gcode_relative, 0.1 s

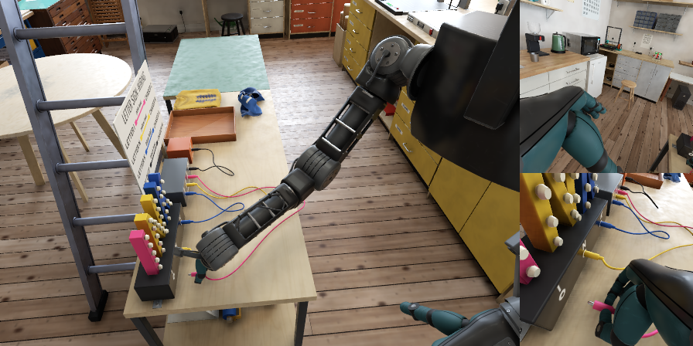R 635 -312 30, 43 2 -90, -55 -79 -28, 1, tips 19 35 106, 19 56 108, 7 45 63, -10 43 56. L 520 133 364, 18 -66 -73, -98 -21 -6, 96, tips 15 12 123, 21 -106 124, 4 -106 125, -13 -107 122. Base. Camera 744 170 812, -42 -62 -66, -81 59 -3

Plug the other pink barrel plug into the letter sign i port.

T1 G91 G1 X7.0 Y-4.1 Z0.2 A0.0 B0.0 C0.9 S0.5
